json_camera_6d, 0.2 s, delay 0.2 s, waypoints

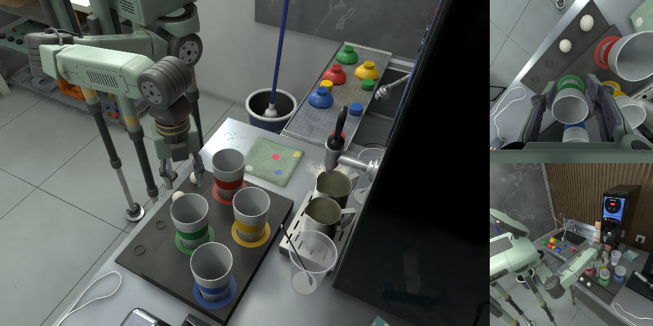R -134 33 796, 0 69 72, 96 -21 20, 52. Base. Camera 1578, 0 -68 -73
{"arm": {"position": [-0.134, 0.033, 0.796], "rotation": [-0.293, -0.692, 0.660, 0.956, -0.214, 0.200], "gripper": 0.052}, "base": [0.000, 0.000, 0.000]}

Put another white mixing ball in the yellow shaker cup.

{"arm": {"position": [-0.163, 0.035, 0.880], "rotation": [-0.293, -0.698, 0.653, 0.956, -0.217, 0.197], "gripper": 0.052}, "base": [0.000, 0.000, 0.000]}
